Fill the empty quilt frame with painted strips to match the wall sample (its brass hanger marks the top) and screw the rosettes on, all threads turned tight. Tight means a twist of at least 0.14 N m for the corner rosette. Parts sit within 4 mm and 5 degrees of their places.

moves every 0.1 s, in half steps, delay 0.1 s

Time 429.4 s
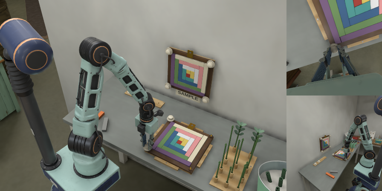C540 R498788493500600500563500422026e453644479

R500500500498618500500
R500500500498618500500
R500500500498620500500
R500500498498618500500
R500500498498618500500e465524545
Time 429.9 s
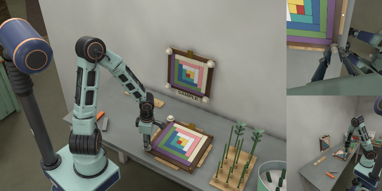C540 R498788493499600501457500409026e447647488

R500500498496618500500
R500500500496618500500
R500500500498618502500
R500500500498618502500
R500500500498618502500
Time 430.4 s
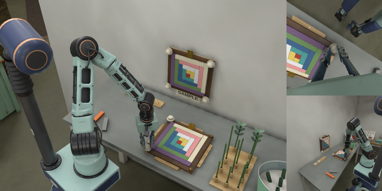C540 R499788493500600501400500500026e438655501

R500500500498608500500
R500500498498568500500
Re492514515
R500500498500504500500
hold
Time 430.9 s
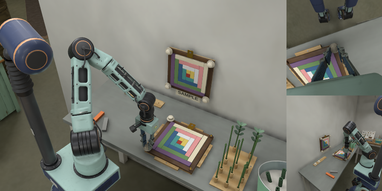C540 R499788493500600500419500559026e434660507

hold
R500498500500450500512
R500498500500400500500
R500496500500382500500
R500496500502382500500
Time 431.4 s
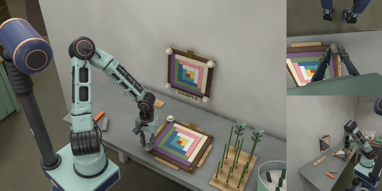C540 R499788493500600500401500516038e438654500

R500496500502382500500e529468453
R500498500500382500500
R498498502500382500500
R500498500502382500500
R500500498502380500500
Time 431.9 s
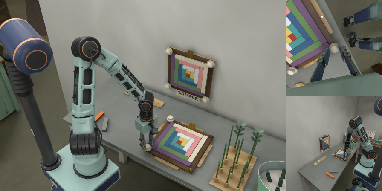C540 R498787493500600500443500418038e446646487

R500500500500382500500
R500498502500382500500e521490474
R500498500500384500500
R500500500502384500500
R500500500502382502500
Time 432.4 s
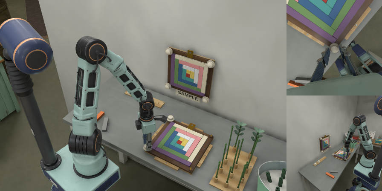C540 R498787493500600500550500413038e453643478

R500500500500382500500
R500500500500382500500
R500500500500382500500
R502500500502382500500e510498483
R500500500500384500500
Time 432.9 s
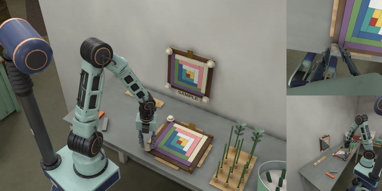C540 R498787493499600500600501508038e457642472

R498500500500382500500
R500500500500382500500
R500502500502382500500
R500504500502384500500
R500504498500398500480
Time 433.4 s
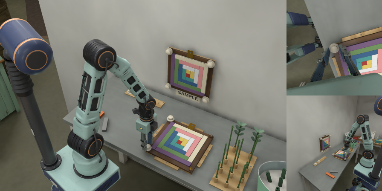C540 R498787493499600500536500593038e461642467

R500502500500482500500
R500500500500570500500
R500500500500610500500
R500500500500620500500e484502522
R500500500500618500500
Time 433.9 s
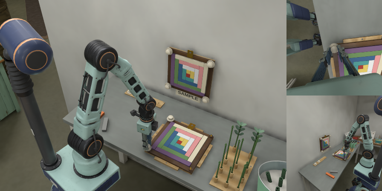C540 R498788493499600500561500580026e460642470

R500500500498618500500
R500500500498618500500
R500500500500620500500
R500500500500620502500
R500500502500616502500e481506528
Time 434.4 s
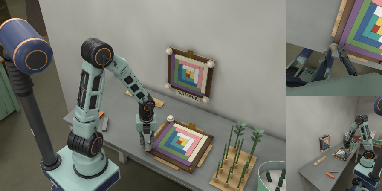C540 R498788493500600500598500479026e456643475

R500500502500618500500
R500500500498618502500
R500500500500618502500
R500500500498618500500
R500500500498618500500e474514536
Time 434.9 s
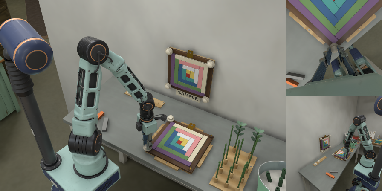C540 R498788493499600500525500403026e450645483

R500500500498618500500
R500500498498618500500
R500500498498618500500e467524547
R500500498498616500500
R500500500496616502500
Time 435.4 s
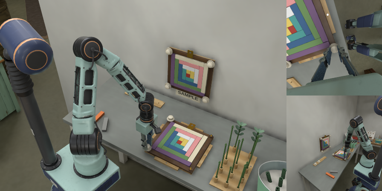C540 R498788493500600501424500435026e443650493

R500500500496610502500
R500500498498600500500
R500500498500596500500
R500500500500588500500e476532536
R500500502498556500500
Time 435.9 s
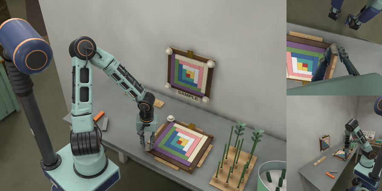C540 R499788492499600500403499525026e436658504

hold
R502500500500504500500
hold
R502500500500502500518
hold
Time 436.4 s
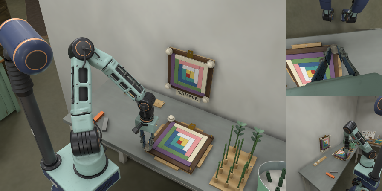C540 R498788493499600500408500540026e435659506

hold
hold
hold
hold
R500498500
R498484500
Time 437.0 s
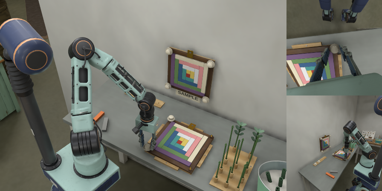C540 R499788493499600500409499541044e435659506

R498470500
R497464506
R498464522500498500500
R494470560500490500500
R490482598500478500500
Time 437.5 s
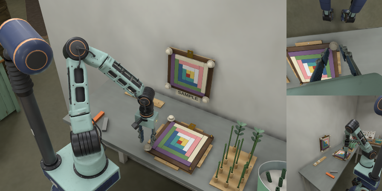C540 R498779496500600500408500539044e427657502

R488492617500470500500
R488498623500466500500
R488500623502462500500
R486500621502458500500e493528525
R488498621502456500500e497530528
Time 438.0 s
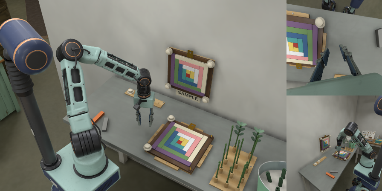C540 R495778529500600499400500509044e422664509

R488498621502454500500e505530529
R488500623504454500500e511530529
R488500623504454500500
R488500623504456500500
R490500624502458500500
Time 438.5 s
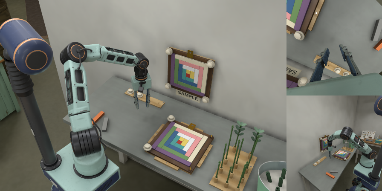C540 R491778562500600499406499466044e425674518

R490500624502460500500
R488502623504462500500
R489512613504468500500
R492524598504474500500
R496532560504484500500
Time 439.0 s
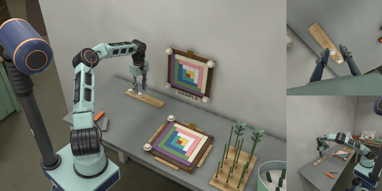C540 R487779594500600498423499437044e436690528

R499530526
R501516508504498500500e497512506
R504506502
hold
hold
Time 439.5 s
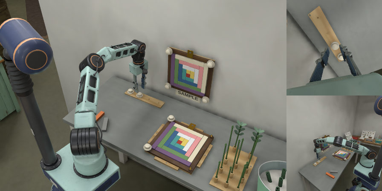C540 R487785600500600500426500433044e437695530

R500500500
hold
hold
hold
R496516498500500500496
R492530497
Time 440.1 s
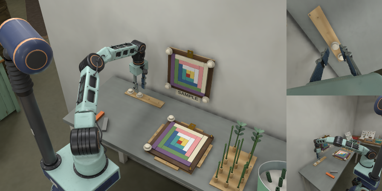C540 R487786599500600500426500433043e437695530

R494536499
R496534500
R500526500
R500516500500500500478
hold
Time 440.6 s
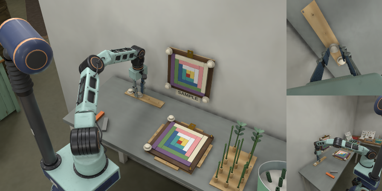C540 R486793599500600500426500433034e437698531

hold
R500500500
hold
hold
R500498500
R500488500
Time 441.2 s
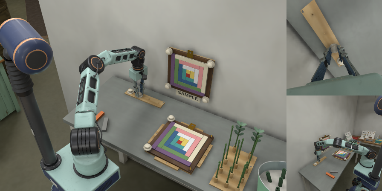C540 R486794599500600500426500433026e437698531

R500474498
R509448493500494500500
R522432480500484500500
R551442455500462500500
R577466429500442500500e526452477
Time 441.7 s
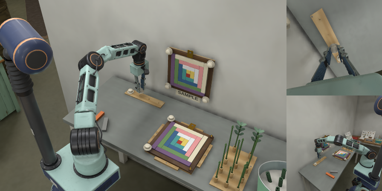C540 R491781594500600501437501422026e438688527

R591488419498428500500
R593496417498420500500
R591500419498412500500
R593500417498406500500
R593500419498404498500e563472470
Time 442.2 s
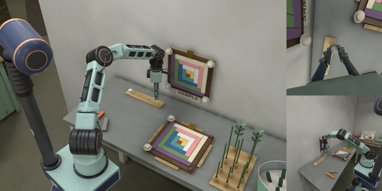C540 R516779572500600500510500400026e453677519

R590500421500402500500e563476468
R588500420500400500500e568480467
R591500419500400500500
R591500419500402498500
R591498419498402498500
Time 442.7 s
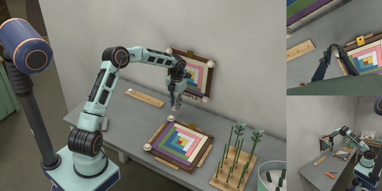C540 R541779549500600501586501448026e472672509

R591498419498404500500
R593500419500408500500
R595500417500414500500e569512453
R593500419500420498500e567518456
R584506426500432498500e562522458
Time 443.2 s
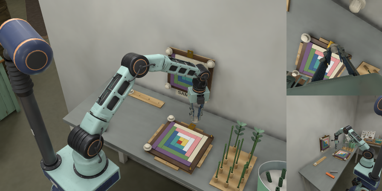C540 R566779527499600500596500529026e492674496

R577512433500444498500e558526462
R553516455500466500500
R524518476500484500500
R509512493
R502504498
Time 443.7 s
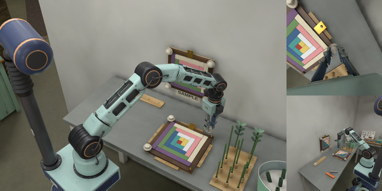C540 R578783516499600501583500555026e501680489

R500500500
hold
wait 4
R503504492
R508506483
R510510477
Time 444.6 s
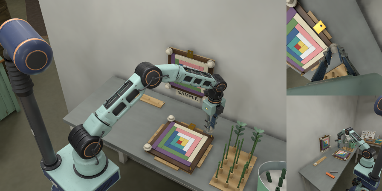C540 R579783515500600500583500555026e502680489

R510512477
R508514485
R503512494
hold
R500502500
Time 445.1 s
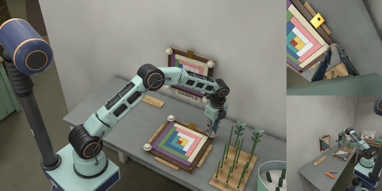C540 R581786511499600501583500555026e504681487

hold
hold
R500504498
R500508498
R498512500
R498514502
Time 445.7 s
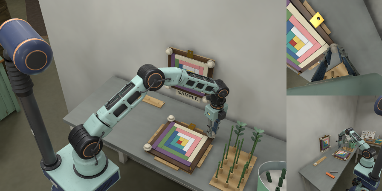C540 R581788510500600500583500555026e504681487

hold
hold
R500506502500546500500
R500504502500592500500
R500504502500610500500
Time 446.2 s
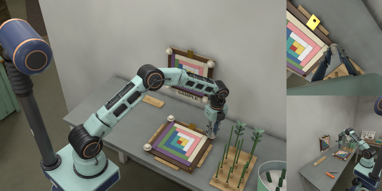C540 R581788510500600500597500524026e503682489

R500504502500610500500e487512531
R500504502500612500500
R500504502500614500500
R500504502500610500500
R500504502500612500500
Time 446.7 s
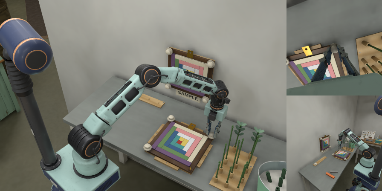C540 R581788510500600500570500429026e500685496

R500504500500612500500e489520525
R500504500500612500500
R500504500500612500500
R500504500500612500500
R500504500500612500500
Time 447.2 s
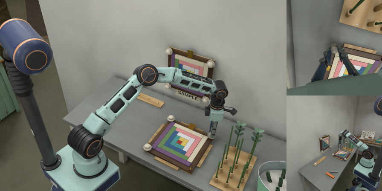C540 R581788511500600500473500404026e498689501

R502504500500612500500e494522521
R502504500500610500500
R502504500500612500500
R502504500500612500500
R502502500500614500500e492522517
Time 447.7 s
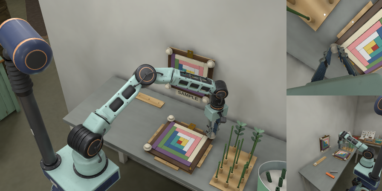C540 R581788511500600500403500474026e497694505

R502502500500614500500
R502502500500612500500
R502502500498612500500
R502502500498604500500
R502502500500566500500
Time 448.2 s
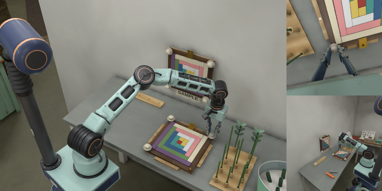C540 R581788511500600500428500570026e496698509

hold
hold
hold
R500500500500454500513e498498500
R500498500500408500500
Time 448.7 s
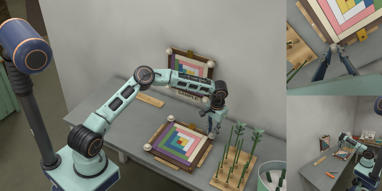C540 R581788511499600500426499567027e496698509

R500498500500392500500
R502496500500388498500e501482490
R500496500500388500500
R498498500500388500500
R500498500500390500500
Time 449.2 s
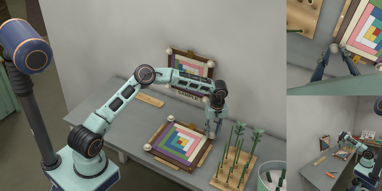C540 R581788511500600500405500470039e496693505

R500498500500390500500e505486488
R500498502500392500500
R500502502500390500500
R500500498500390500500
R500500500500388500500e508486483
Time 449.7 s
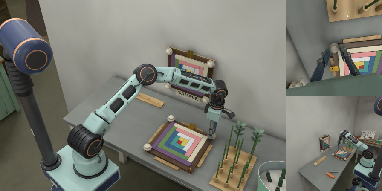C540 R581787511500600500478500402039e498688501

R500500500500388500500
R500500502500390500500
R500498500500390500500
R498500500500390500500e508488483
R500500500498390500500
